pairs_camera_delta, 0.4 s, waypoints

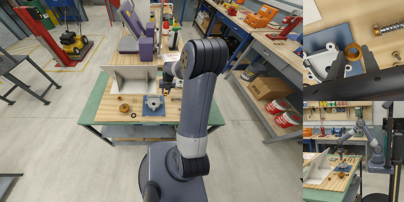R 109 -64 779, 1 58 81, 100 0 -1, 34. Base. Head 0 54. Camera 714, 0 -58 -81

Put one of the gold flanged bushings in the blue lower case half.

position x=-83 y=+43 z=-34 rotation rx=+0.1 ry=-0.3 rz=+0.2 grip=-34 | base forward=-1 left=+0 turn_left=+0.0
